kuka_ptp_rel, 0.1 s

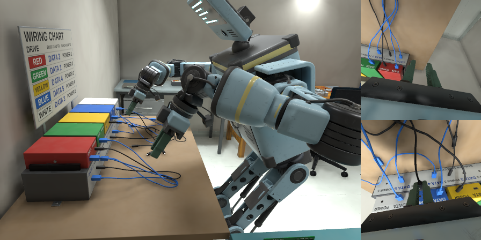R joints 110 40 -86 109 59 -77 64, 578 -155 929, 49 7 -87, -13 99 1, 10. L joints 103 87 -65 131 75 -78 45, 451 391 1003, 49 1 -87, 0 100 1, 28. Torso joints 402. Base. Camera 458 948 1288, -11 -93 -34, -99 10 5

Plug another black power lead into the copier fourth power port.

R: PTP_REL {A1 -1.79, A2 -0.56, A3 -0.61, A4 -1.61, A5 -2.09, A6 1.16, A7 0.92}
R: GRIP(0.0)
L: PTP_REL {A1 0.00, A2 0.06, A3 0.00, A4 0.03, A5 0.02, A6 0.03, A7 -0.01}
